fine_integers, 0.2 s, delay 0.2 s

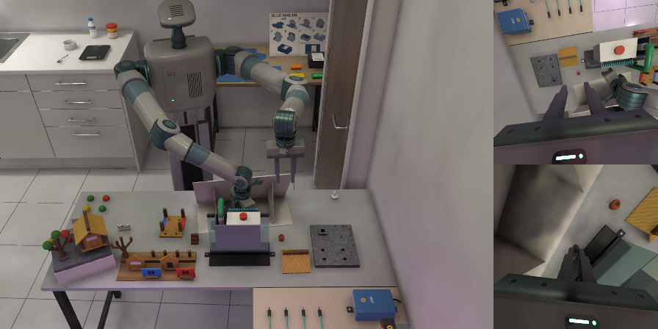R 660 120 87, 1 0 -100, 97 25 0, 13. L 770 257 398, -3 4 -100, -27 -96 -3, 42. Base. Camera 1949 -186 1491, -75 19 -63, 26 96 -2
66030,12000,8737,19257,24740,0,1253,77016,25662,39849,-30738,4158,509,4226,0,0,0

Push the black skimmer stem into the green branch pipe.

65354,11397,16869,20866,24753,-718,0,77011,25667,39857,-30723,4150,522,4226,-12,3,-4
